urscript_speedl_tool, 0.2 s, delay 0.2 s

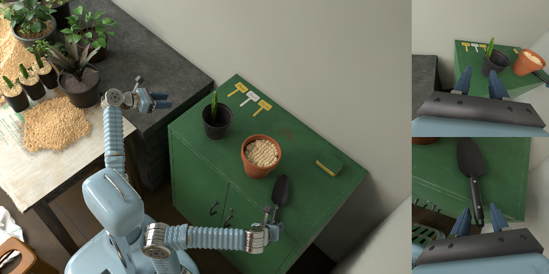R 315 1419 548, 48 72 50, 87 -39 -29, 44. L -105 1247 996, 87 38 32, 39 -13 -91, 40. Camera 2332, 3 83 55, 100 -4 0

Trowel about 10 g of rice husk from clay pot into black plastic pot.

speedl(in_tool([-0.006, 0.001, 0.003, -0.84, -0.64, -0.40]), a=5) # right
rq_move(137) # right
speedl(in_tool([0.000, 0.000, 0.000, 0.00, 0.00, 0.00]), a=5) # left
rq_move(146) # left
